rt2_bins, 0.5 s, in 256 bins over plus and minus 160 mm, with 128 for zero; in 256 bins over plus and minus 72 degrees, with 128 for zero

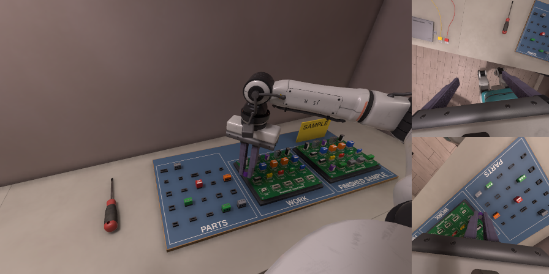R 374 -443 102, 0 -1 -100, 95 30 0, 14. L 350 130 394, 0 0 -100, 0 -100 0, 128. Base. Head -42 34. Camera 135 -60 526, 61 -56 -57, -68 -74 0

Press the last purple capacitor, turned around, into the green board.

0 92 105 122 129 128 65 255 128 128 128 128 128 128 0 128 128 128 128 128
